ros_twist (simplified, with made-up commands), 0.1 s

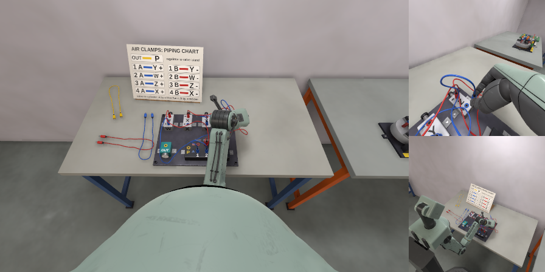R 659 -125 124, 45 20 -87, 34 -94 -5, 0, tips 19 44 149, 21 71 151, 8 54 76, -13 52 67. Base. Head 0 56. Camera 101 0 811, 56 0 -83, 0 -100 0

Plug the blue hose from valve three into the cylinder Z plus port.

twist: {linear: {x: 0.012, y: 0.004, z: -0.012}, angular: {x: -0.04, y: -0.04, z: -0.04}}
gripper: {position: 0.000}
thumb: {thumb_x: 0.000, thumb_y: 0.000, thumb_z: 0.000}
index: {index_x: 0.000, index_y: 0.000, index_z: 0.000}
middle: {middle_x: 0.000, middle_y: 0.000, middle_z: 0.000}
ring: {ring_x: 0.000, ring_y: 0.000, ring_z: 0.000}
cmd_vel: {linear: {x: 0.000, y: 0.000}, angular: {z: 0.00}}
head: {pan: 0.00, tilt: 0.00}
